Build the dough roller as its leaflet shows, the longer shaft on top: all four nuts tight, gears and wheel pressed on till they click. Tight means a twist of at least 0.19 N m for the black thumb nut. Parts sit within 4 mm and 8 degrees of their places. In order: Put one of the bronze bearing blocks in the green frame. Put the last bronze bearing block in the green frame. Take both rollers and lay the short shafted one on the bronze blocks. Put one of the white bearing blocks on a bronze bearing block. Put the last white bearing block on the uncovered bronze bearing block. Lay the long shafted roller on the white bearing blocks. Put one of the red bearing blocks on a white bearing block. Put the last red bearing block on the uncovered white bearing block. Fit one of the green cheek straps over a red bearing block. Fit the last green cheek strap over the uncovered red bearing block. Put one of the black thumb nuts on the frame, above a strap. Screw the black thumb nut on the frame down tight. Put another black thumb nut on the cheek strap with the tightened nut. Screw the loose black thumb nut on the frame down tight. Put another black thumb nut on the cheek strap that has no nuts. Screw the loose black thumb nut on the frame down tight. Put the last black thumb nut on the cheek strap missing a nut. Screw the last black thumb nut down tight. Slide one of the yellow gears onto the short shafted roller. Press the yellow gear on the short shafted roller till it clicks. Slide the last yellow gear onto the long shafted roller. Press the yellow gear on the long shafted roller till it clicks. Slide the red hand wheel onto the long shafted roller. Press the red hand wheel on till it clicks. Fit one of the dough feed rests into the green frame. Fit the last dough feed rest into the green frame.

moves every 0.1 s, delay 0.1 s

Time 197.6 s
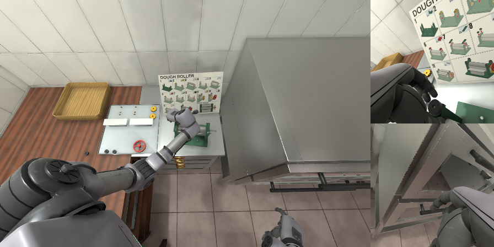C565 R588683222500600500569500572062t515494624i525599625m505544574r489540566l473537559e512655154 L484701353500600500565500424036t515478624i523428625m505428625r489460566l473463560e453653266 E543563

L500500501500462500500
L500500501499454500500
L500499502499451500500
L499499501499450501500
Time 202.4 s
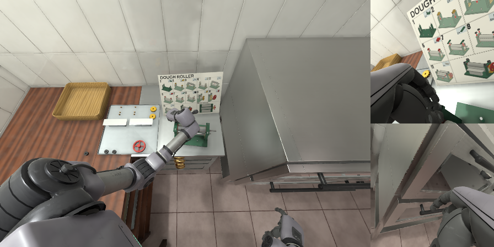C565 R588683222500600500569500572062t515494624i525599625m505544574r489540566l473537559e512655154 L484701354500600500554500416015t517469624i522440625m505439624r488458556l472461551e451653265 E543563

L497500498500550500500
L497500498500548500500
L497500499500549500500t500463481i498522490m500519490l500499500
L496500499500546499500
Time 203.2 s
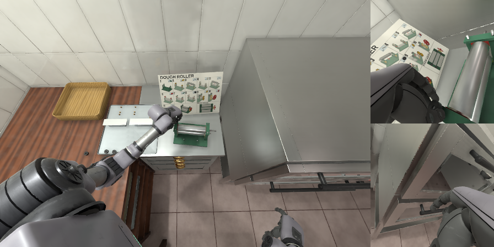C565 R588683222500600500569500572062t515494624i525599625m505544574r489540566l473537559e512655154 L484701353500600501426500432015t521468623i522438626m505440624r488457556l472460551e419652271 E543563

L497499500499522500500
hold
Lt493465482
L497500500500501500500
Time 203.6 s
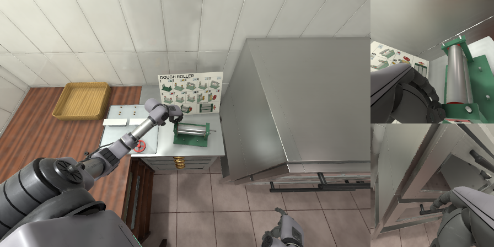C565 R588683222500600500569500572062t515494624i525599625m505544574r489540566l473537559e512655154 L484701353500600500409500460014t522468623i522438625m505440624r488457556l472460551e415649278 E543563

hold
Lt492465482
L497500501499505501500
L498500500499522501500
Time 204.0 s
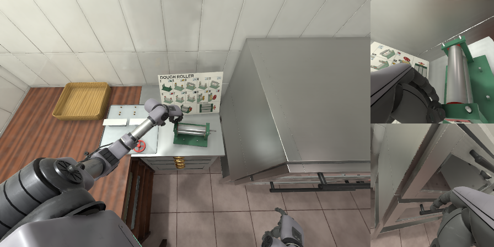C565 R588683222500600500569500572062t515494624i525599625m505544574r489540566l473537559e512655154 L484701353501600501409501460014t521468623i522438625m505440624r488457556l472460551e415649278 E543563

L499500500500538501500t491465482
L499499501500530500500
L499499501
L499499501499503500500
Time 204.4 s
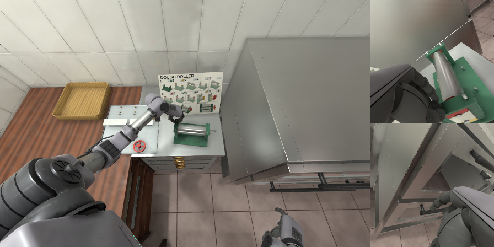C565 R588683222500600500569500572062t515494624i525599625m505544574r489540566l473537559e512655154 L484701353500600501400500495014t521468623i522439625m505439625r488457556l472460551e417646286 E543563

Lt489465482i498522490
Lt494472488i499517493m500515493
Lt496490497i500506498m500505498
Lt500501500i500499500m500501500
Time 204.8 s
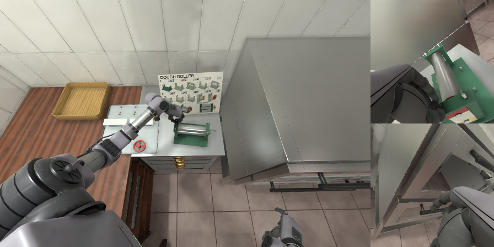C565 R588683222500600500569500572062t515494624i525599625m505544574r489540566l473537559e512655154 L484701353500600500400500496014t521468623i522439625m505439625r488457556l472460551e417645287 E543563

Lm500499500
Lt499501500
Li500501500m500499500
L500500500500501500500t498502500i500499500m500497500
Lt496506500i501494499m500493499r500501503l500501502
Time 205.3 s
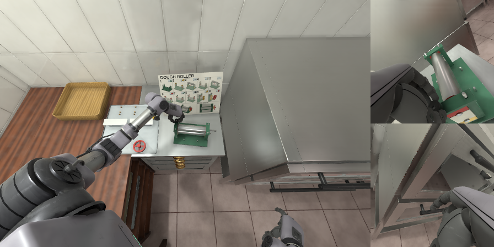C565 R588683222500600500569500572062t515494624i525599625m505544574r489540566l473537559e512655154 L484701353500600500400500497019t523471624i522436626m505437625r488457556l472460551e417645287 E543563

Lt493508500i501492499m500491499r500503506l500501504
Lt494506501m500493500r500503506l500501504
Lt496502501i500498501m500498501r500502507l500501505
Ll500501504
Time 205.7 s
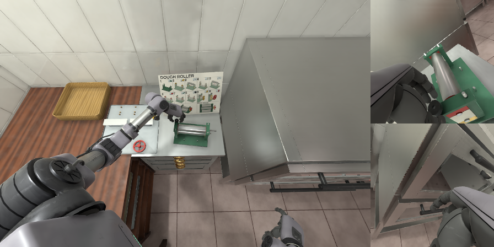C565 R588683222500600500569500572062t515494624i525599625m505544574r489540566l473537559e512655154 L484701353500600500400500498034t517477624i523429625m505429624r489459561l473461555e417645287 E543563

L500499500500499500500i500501500l500501504
L500496500500495500500t500499500r500500502l500501502
L499493500500490500500
L499488500500482500500
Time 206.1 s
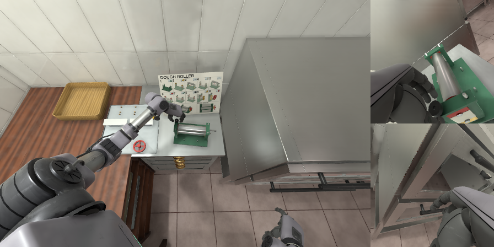C565 R588683222500600500569500572062t515494624i525599625m505544574r489540566l473537559e512655154 L484701353500600500400500495033t515477625i523429625m505429625r489460565l473462559e417645287 E543563

L497486501500475500500
L491487504500471500500
L482491507500469500500
L471496512500467500500
